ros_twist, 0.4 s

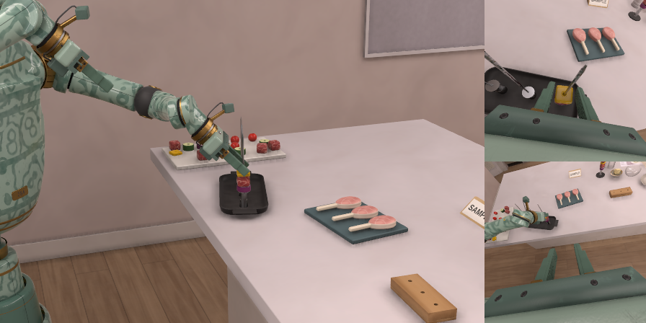R 525 -125 391, 48 52 -70, 74 -68 1, 34. L 675 240 111, 63 31 -71, 44 -90 0, 40. Base. Camera 1447 -1416 734, -40 86 -32, 91 42 -1

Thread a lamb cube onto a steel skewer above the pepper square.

right_twist: {linear: {x: 0.000, y: 0.000, z: 0.000}, angular: {x: 0.00, y: 0.00, z: 0.00}}
right_gripper: {position: 0.034}
left_twist: {linear: {x: -0.140, y: -0.002, z: 0.043}, angular: {x: 0.00, y: 0.00, z: 0.06}}
left_gripper: {position: 0.040}
cmd_vel: {linear: {x: 0.000, y: 0.000}, angular: {z: 0.000}}
